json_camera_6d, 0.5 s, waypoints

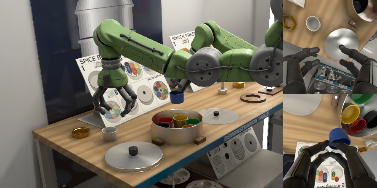R 139 -21 1409, -39 77 51, -53 26 -80, 0, tips 18 -7 146, 18 6 146, -18 5 145, -18 -5 145. L -84 59 1165, 6 95 32, 93 6 -36, 53, tips 19 36 139, 18 -33 136, -18 -34 137, -18 35 139. Base. Camera 562, -6 -95 -31
{"right": {"position": [0.139, -0.021, 1.409], "rotation": [0.754, 0.580, -0.308, -0.531, 0.264, -0.805], "gripper": 0.000, "thumb": [0.018, -0.007, 0.146], "index": [0.018, 0.006, 0.146], "middle": [-0.018, 0.005, 0.145], "ring": [-0.018, -0.005, 0.145]}, "left": {"position": [-0.084, 0.059, 1.165], "rotation": [0.359, -0.316, 0.879, 0.932, 0.062, -0.358], "gripper": 0.053, "thumb": [0.019, 0.036, 0.139], "index": [0.018, -0.033, 0.136], "middle": [-0.018, -0.034, 0.137], "ring": [-0.018, 0.035, 0.139]}, "base": [0.000, 0.000, 0.000]}

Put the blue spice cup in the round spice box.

{"right": {"position": [0.101, 0.039, 1.253], "rotation": [0.850, 0.524, -0.046, -0.206, 0.251, -0.946], "gripper": 0.000, "thumb": [0.018, 0.014, 0.133], "index": [0.018, -0.025, 0.125], "middle": [-0.018, -0.025, 0.126], "ring": [-0.018, 0.024, 0.126]}, "left": {"position": [-0.084, 0.059, 1.165], "rotation": [0.358, -0.316, 0.878, 0.932, 0.063, -0.358], "gripper": 0.057, "thumb": [0.019, 0.037, 0.137], "index": [0.018, -0.036, 0.137], "middle": [-0.018, -0.036, 0.136], "ring": [-0.018, 0.037, 0.137]}, "base": [0.000, 0.000, 0.000]}
